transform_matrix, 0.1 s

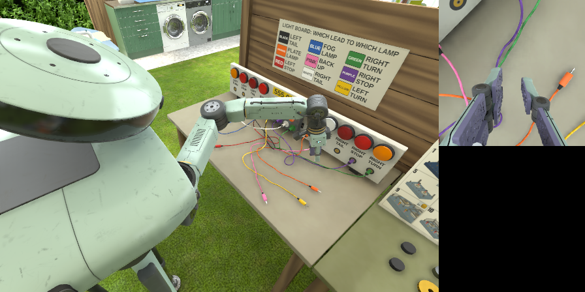R 827 -75 926, 25 -15 -96, -67 -74 -6, 24. Base. Camera 136 -345 1559, 43 60 -68, 81 -59 -1
matrix: 0.699 -0.670 0.250 0.827 -0.655 -0.741 -0.153 -0.075 0.287 -0.057 -0.956 0.926; gripper: 0.024
base: 0.000 0.000 0.000

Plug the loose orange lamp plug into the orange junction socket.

matrix: 0.451 -0.875 0.176 0.789 -0.861 -0.479 -0.174 -0.106 0.236 -0.073 -0.969 0.922
